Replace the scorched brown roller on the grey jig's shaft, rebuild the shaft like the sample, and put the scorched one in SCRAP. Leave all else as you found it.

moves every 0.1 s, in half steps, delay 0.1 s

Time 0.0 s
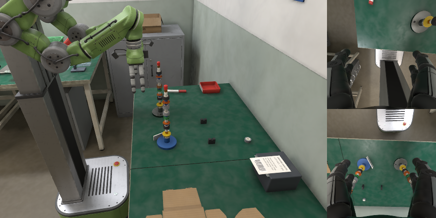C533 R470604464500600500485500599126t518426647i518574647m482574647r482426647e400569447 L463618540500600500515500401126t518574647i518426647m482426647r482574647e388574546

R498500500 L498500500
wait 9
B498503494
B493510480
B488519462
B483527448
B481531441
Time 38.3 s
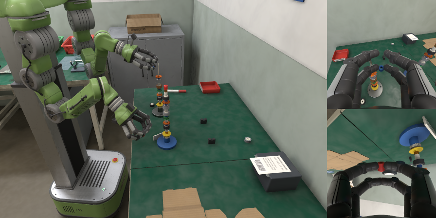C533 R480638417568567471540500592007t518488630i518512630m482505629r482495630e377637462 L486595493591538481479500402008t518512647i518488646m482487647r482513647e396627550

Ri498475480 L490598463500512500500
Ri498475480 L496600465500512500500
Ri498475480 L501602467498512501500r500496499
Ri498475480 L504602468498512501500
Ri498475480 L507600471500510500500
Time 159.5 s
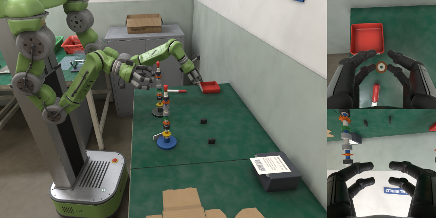C533 R487604465594534492508500600028t518478630i518522630m482522631r482478631e374636459 L552647553558582500501499400022t518519646i518481646m482480647r482520647e441617556

L581490541501488497500
L566496533501492497500
L548504521m500504499r500495499
L535510511
L521512504
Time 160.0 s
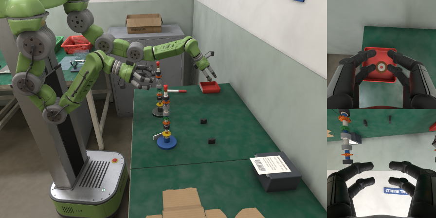C533 R487604465594534492508500600028t518478630i518522630m482522631r482478631e374636459 L572646563558581507511500401022t518519646i518481646m482480647r482520647e458602558

L507506501499500498500r500495498
hold
L497498499m500505499
Lr500495498
hold
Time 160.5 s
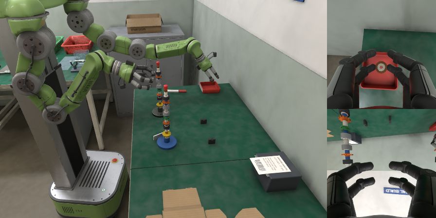C533 R487604465594534492508500600028t518478630i518522630m482522631r482478631e374636459 L575648563558581506511500401022t518519646i518481646m482480647r482520647e461599559

L496504500r500494498
L494514501m500506498
L493532503
L493550503
L493554503m500506498
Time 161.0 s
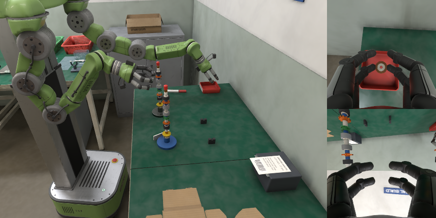C533 R487604465594534492508500600028t518478630i518522630m482522631r482478631e374636459 L574651563558581506511500401022t518519646i518481646m482480647r482520646e460601559

L494542501
L496526500
L497514499m500507498
L497508499t500506500i500494500m500500498r500500499
Lm500499498r500501499
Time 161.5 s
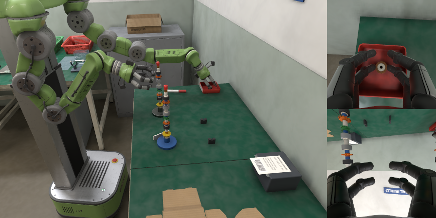C533 R487604465594534492508500600028t518478630i518522630m482522631r482478631e374636459 L574662564558581506511500401022t518519646i518481646m482480647r482520646e460602559

L497502499m500498499r500502499
Lm500498500r500502500
Lm500498500r500503500
Lm500497501r500503501
Lm500497501r500504501
L496492502m500497501r500504501
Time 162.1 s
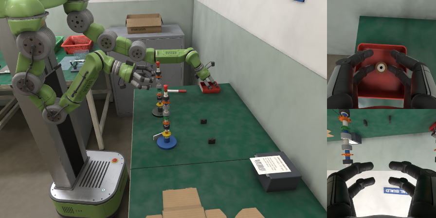C533 R487604465594534492508500600028t518478630i518522630m482522631r482478631e374636459 L574662564559581506511500401034t518525646i518475646m482478645r482522645e460602559

L498480501m500497501r500504501
L497454499
L495428498r500500501
L482418499r500499500
L462422499
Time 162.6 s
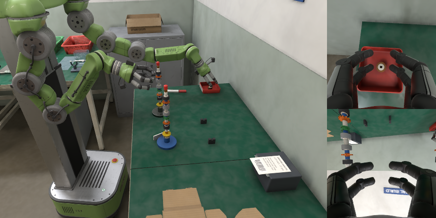C533 R488604465594534492508500600028t518478630i518522630m482522631r482478631e374636459 L573654564559581506511500401034t518525646i518475646m482475646r482526647e459603559

L445432498
L431442497
L437454496
L454470498
L473482498
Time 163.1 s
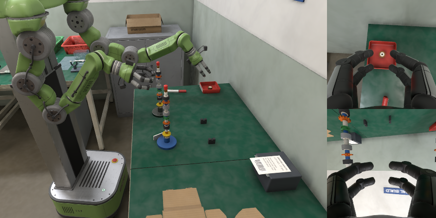C533 R487604465594534493508500600028t518478630i518522630m482522631r482478631e374636459 L561638563559580506511500401034t518525646i518475646m482475646r482525647e449610558

hold
hold
hold
hold
hold
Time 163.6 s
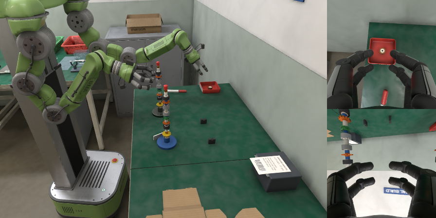C533 R488604465594534492508500600028t518478630i518522630m482522631r482478631e374636459 L557635563559581506511500401034t518525646i518475646m482475646r482525647e447611558

hold
hold
hold
hold
hold
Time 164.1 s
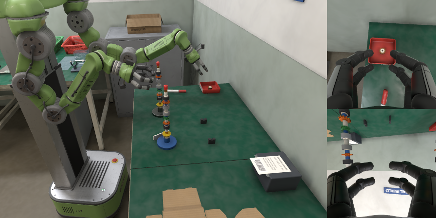C533 R487604465594534492508500600028t518478630i518522630m482522631r482478631e374636459 L556635563559581506511500401034t518525646i518475646m482475646r482525647e447611558

hold
hold
hold
hold
hold
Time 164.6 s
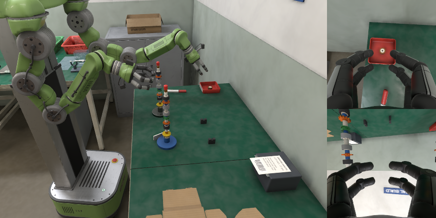C533 R487604465594534492508500600028t518478630i518522630m482522631r482478631e374636459 L556635563558581506511500401034t518525646i518475646m482475646r482525647e447611558

done
